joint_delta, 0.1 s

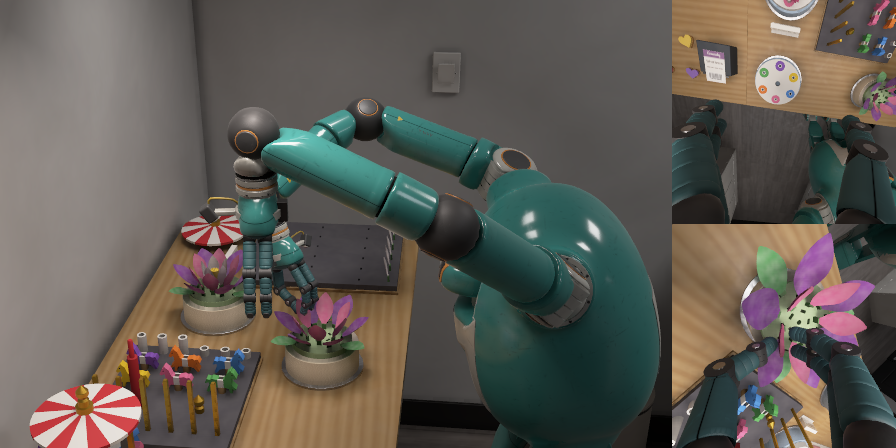R joints 116 45 -110 79 -37 72 77, 465 -68 128, -32 25 -91, -72 56 41, 12, tips 0 -16 145, 12 13 147, -12 15 147. L joints 141 67 -109 52 -60 114 -79, 489 375 440, 0 1 -100, 0 -100 -1, 126, tips 0 75 145, 12 -74 147, -12 -74 147. Torso joints 474. Base. Camera 344 1600 1148, 2 -89 -45, -100 -2 -2

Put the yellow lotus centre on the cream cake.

R500500500500500500500512t500494500i500506500m500506500 B500500500
